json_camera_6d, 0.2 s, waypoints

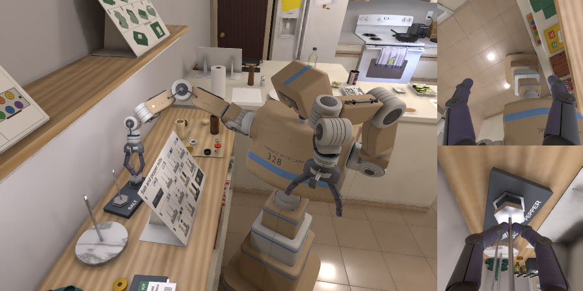R -395 128 1246, -2 98 18, 100 3 -4, 2, tips 0 -9 146, 0 9 146. L 273 162 764, 0 83 56, -84 -31 45, 126, tips 0 75 146, 0 -74 147. Base. Camera 902, 1 -83 -56
{"right": {"position": [-0.395, 0.128, 1.246], "rotation": [0.046, -0.179, 0.983, 0.999, 0.027, -0.041], "gripper": 0.002, "thumb": [0.000, -0.009, 0.146], "index": [0.000, 0.009, 0.146]}, "left": {"position": [0.273, 0.162, 0.764], "rotation": [-0.549, 0.467, -0.693, -0.836, -0.310, 0.453], "gripper": 0.126, "thumb": [0.000, 0.075, 0.146], "index": [0.000, -0.074, 0.147]}, "base": [0.000, 0.000, 0.000]}

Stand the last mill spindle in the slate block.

{"right": {"position": [-0.397, 0.132, 1.245], "rotation": [0.042, -0.176, 0.983, 0.999, 0.032, -0.037], "gripper": 0.000, "thumb": [0.000, -0.001, 0.142], "index": [0.000, -0.004, 0.140]}, "left": {"position": [0.273, 0.161, 0.765], "rotation": [-0.549, 0.467, -0.694, -0.836, -0.311, 0.452], "gripper": 0.126, "thumb": [0.000, 0.075, 0.146], "index": [0.000, -0.074, 0.147]}, "base": [0.000, 0.000, 0.000]}
